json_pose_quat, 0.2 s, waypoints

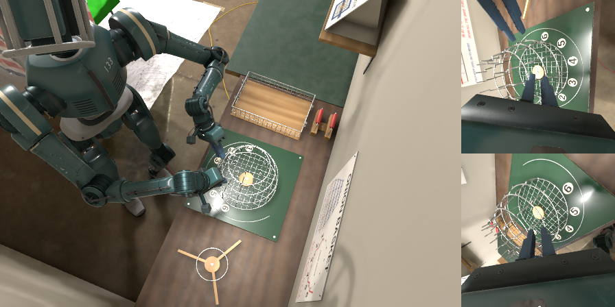R 556 99 188, 16 56 -81, -33 -74 -58, 13. L 479 175 183, 59 -8 -80, -81 -2 -59, 13. Base. Camera 830 -195 1297, -27 32 -91, 73 68 3
{"right": {"position": [0.556, 0.099, 0.188], "rotation": [0.307, -0.934, 0.184, -0.025], "gripper": 0.013}, "left": {"position": [0.479, 0.175, 0.183], "rotation": [0.192, -0.670, 0.674, -0.247], "gripper": 0.013}, "base": [0.000, 0.000, 0.000]}

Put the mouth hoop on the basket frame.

{"right": {"position": [0.568, 0.056, 0.168], "rotation": [0.310, -0.935, 0.170, -0.020], "gripper": 0.016}, "left": {"position": [0.470, 0.126, 0.163], "rotation": [0.182, -0.636, 0.706, -0.252]}, "base": [-0.001, 0.000, 0.000]}
